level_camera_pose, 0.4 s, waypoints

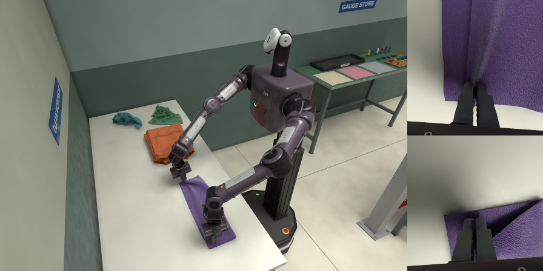R -143 1097 1029, 16 98 7, 91 -17 38, 3. L 19 1096 653, 0 100 0, 92 0 38, 4. Base. Camera 1921, -2 60 80, 100 3 0
R464774507516598507591483538003 L505774413500600500592500538004 B500500500

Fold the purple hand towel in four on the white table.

R459774506509600504592490538001 L501774412500600500592500538002
